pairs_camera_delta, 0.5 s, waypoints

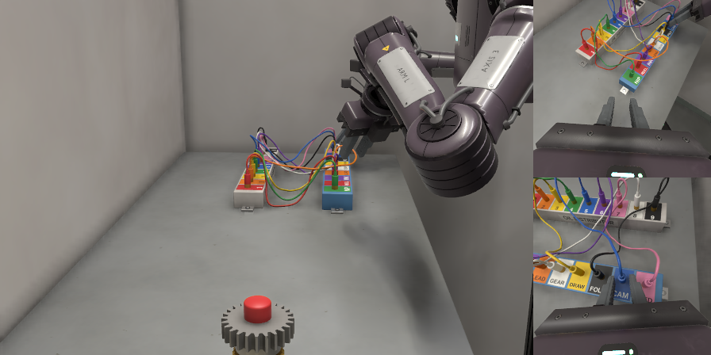R 186 -79 1620, -60 79 13, -15 -27 95, 25. L 167 -52 1193, -24 60 76, 91 -12 39, 26. Base. Camera 437, -1 -96 -28

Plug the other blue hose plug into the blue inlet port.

R: position x=+15 y=-21 z=-1 rotation rx=+0.2 ry=-0.2 rz=+0.1 grip=+2 | L: position x=+0 y=+0 z=+0 rotation rx=+0.0 ry=+0.0 rz=+0.2 | base forward=+0 left=+0 turn_left=+0.0
